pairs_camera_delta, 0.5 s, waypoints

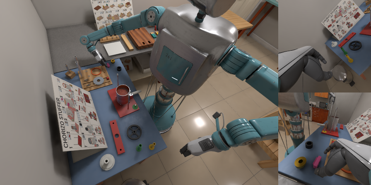R -282 -247 1094, 38 36 85, 33 80 -49, 40, tips 15 9 124, 15 84 126, 6 44 74. L 208 246 559, -10 55 83, 94 -23 27, 20, tips 15 -22 124, 15 -71 125, 7 -43 74. Base. Camera 840, 10 -55 -83

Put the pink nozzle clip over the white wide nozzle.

R: position x=+10 y=+11 z=+25 rotation rx=+0.0 ry=-0.3 rz=-0.3 grip=+1 thumb thumb_x=+0 thumb_y=+0 thumb_z=+0 index index_x=+0 index_y=+0 index_z=+0 middle middle_x=+0 middle_y=+0 middle_z=+0 | L: position x=+0 y=+0 z=+0 grip=+1 thumb thumb_x=+0 thumb_y=+0 thumb_z=+0 index index_x=+0 index_y=+0 index_z=+0 middle middle_x=+0 middle_y=+0 middle_z=+0 | base forward=+0 left=+0 turn_left=+0.0
